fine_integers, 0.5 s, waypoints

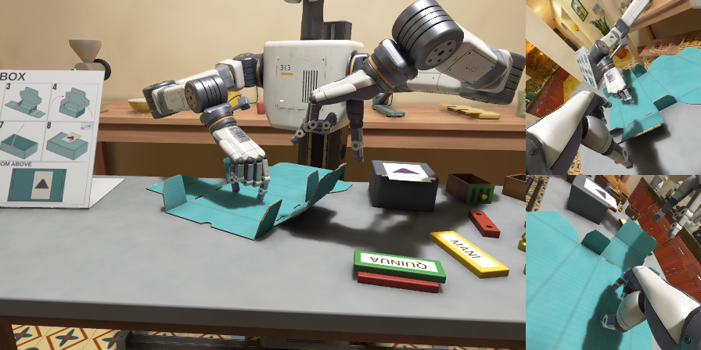R 548 72 25, -1 -2 -100, 15 99 -2, 33, tips 15 14 125, 15 80 126, 6 43 74, -10 40 66, -21 39 59. L 580 248 150, 1 -17 -98, -4 98 -17, 70, tips 15 13 123, 15 -102 125, 6 -43 75, -10 -40 66, -22 -39 60. Base. Camera 1151 444 287, -83 -46 -31, -49 87 1
54778,7234,2534,-2332,-31277,287,3339,1455,1352,12464,1499,8033,12571,641,4350,7396,-966,3988,6616,-2106,3907,5938,58015,24812,15031,-695,31214,-2713,7014,1534,1251,12291,1507,-10186,12491,603,-4340,7465,-988,-3990,6649,-2153,-3899,5954,0,0,0

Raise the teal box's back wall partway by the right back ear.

54776,7240,2511,-2331,-31276,288,4748,1555,52,12564,1499,9433,12671,643,4376,7422,-970,4004,6593,-2055,3907,5960,57842,24764,15202,-692,31209,-2715,7018,1557,1207,12313,1518,-10534,12397,604,-4340,7474,-997,-4074,6649,-2119,-3894,5888,4,-1,-2
